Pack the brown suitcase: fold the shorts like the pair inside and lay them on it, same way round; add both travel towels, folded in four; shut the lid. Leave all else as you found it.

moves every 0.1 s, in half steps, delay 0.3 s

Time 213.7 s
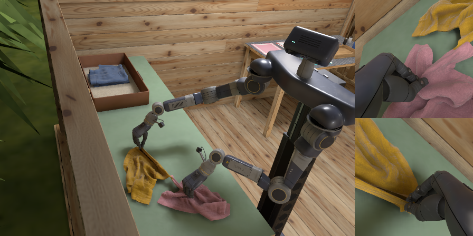C535 R472784579504600496412501452000t520541625i523554627m504544624r487547622l473549609e565715616 L537781497497600503588501548000t538452620i522447627m505463618r487453621l472451609e632743473

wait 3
L512502475
L517502472
L517502470
L517502468
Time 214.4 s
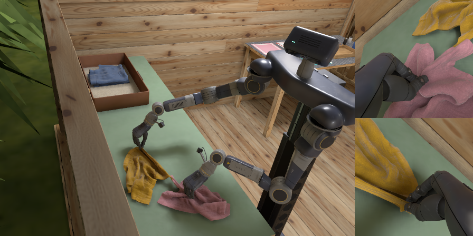C535 R472784579504600495412501452000t520541625i523554627m504544624r487547622l473549609e565715616 L538781496498600502588501548000t540449618i521448626m505463618r487453621l472451609e633743473

L517502468
L515502467
hold
L513504471t482471482m500501500
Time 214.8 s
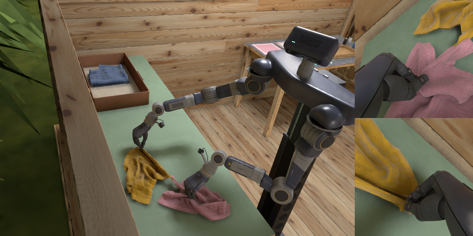C535 R473784578504600495412501452000t520541625i523554627m504543623r487547622l473549609e565715616 L539781495497600502588501547000t541448618i521448626m505463618r487453621l472451609e635744473

Rm501492495
hold
hold
L515502469
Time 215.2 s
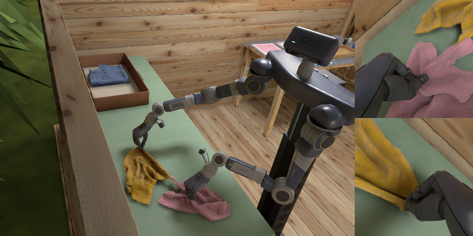C535 R473784578504600495413501452000t521541625i523554627m505542623r487547622l473549609e565715616 L539781494497600502588501547000t542447617i521448626m505463619r487453621l472451609e636744473

L517502466
L518502464
L518502464
L520504464
L520504462
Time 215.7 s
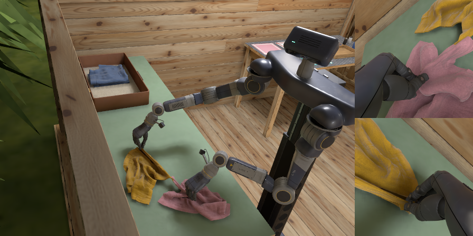C535 R473784578504600495413501451000t521541625i523554627m505541622r487547622l473549609e565716616 L540781493497600502588501547000t542446617i521448626m505464618r487453621l472451609e637744473

hold
Lt486486491i498513492m500501500
Lt486488493
hold
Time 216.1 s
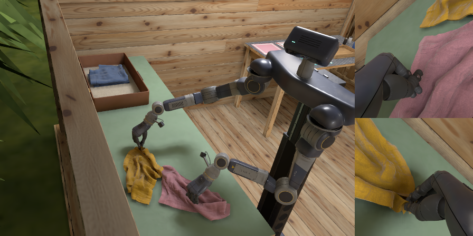C535 R471783582502600497412501453000t520542625i522555627m505540622r487547622l473549609e565715616 L542782488499600501587500549000t536434611i520464619m505464618r487453621l472451609e639744473

Li498514491
Lt482508506i500498500m499490504r500496500l500497500
Lt482507506l500496500
Lt485496498i499503497m500495501
L502496498t490494496i499504498m500501499
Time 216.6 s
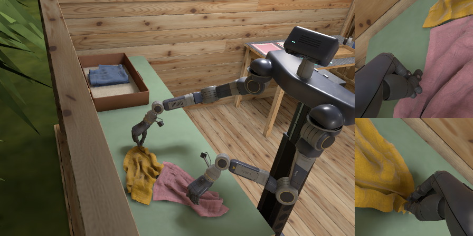C535 R471784582502600497412501453000t520542625i522555627m505540622r487547622l473549609e565715616 L543782488498600502586501550000t536434611i520462620m505465618r487453621l472451609e640745474

L502484498t489505501i500494503m500495501r500494501l499494501
L500468498500502500500t487527509i501478507m499485503r500484501l499484502
L498450498498504498500t486542511i501462508m500474504r500480501l500481501
L496434498498506498500t488543511i501464507r501486499
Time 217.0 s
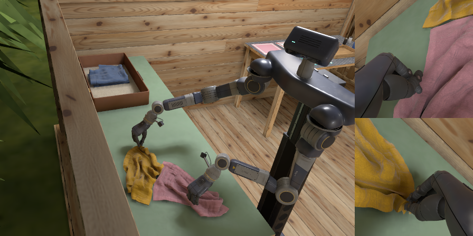C535 R471784582502600497412501453000t520542625i522555627m505540622r487547622l473549609e565715616 L543781488498600501586501550000t536436612i520463619m505457621r487449621l472447609e640745474

L494430495498508500500t487529505i499478502m500483502r500490499l501492499
L493432493498512504500t492511501i499493499m500492500l501494499
L489432491497514506500
L483432488497516508500t498500500i500500499r500499500
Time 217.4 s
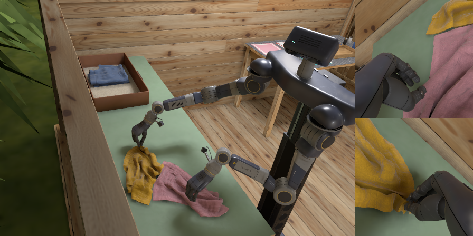C535 R471784582502600497412501453000t520542625i522555627m505540622r487547622l473549609e565715616 L542771487499600501588500548024t524472622i521431628m504434625r487430622l472429610e636744472

L475436486497518508500e466484477
L472438481497516508500i501501499e463482472
L466438479497516510500t499499501
L464442478497516510500
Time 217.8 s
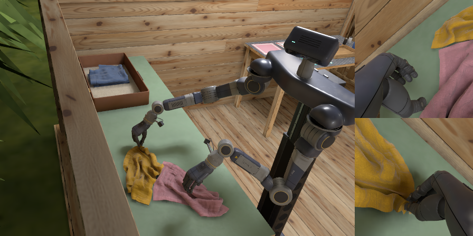C535 R471784582502600497412501453000t520542625i522555627m505540622r487547622l473549609e565715616 L538754485494600499593506537042t516483623i520424626m504426625r487425621l473423609e629741468

L470454481497514506500t499499501
L479470486498510504500i500501500
L491484493t500499500
hold
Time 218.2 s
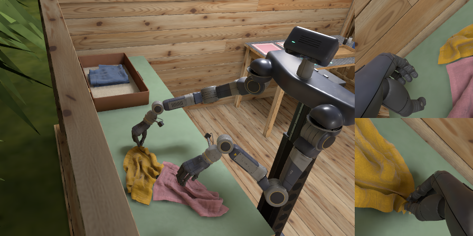C535 R471784582502600497412501453000t520542625i522555627m505540622r487547622l473549609e565715616 L530743481488599497596512526041t515482624i521425625m504426625r487425621l473423609e623738464

hold
hold
L502500498
R504498496 L502500496 B500499500
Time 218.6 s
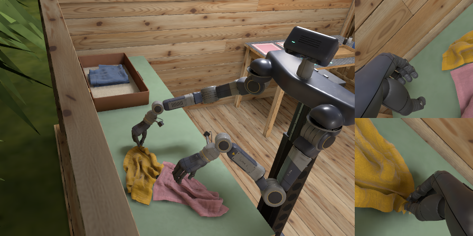C535 R471784582502600497412501453000t520542625i522555627m505540622r487547622l473549609e565715616 L527739480487599497597513522039t515481624i521426625m504426625r487425621l473423609e619736463

L505498494 B500498500
R507498495 L507498495 B501497500
R507498493 L507498495 B501496500
R509498491 L507500491 B501495500
R509498491 L509500489 B501495500
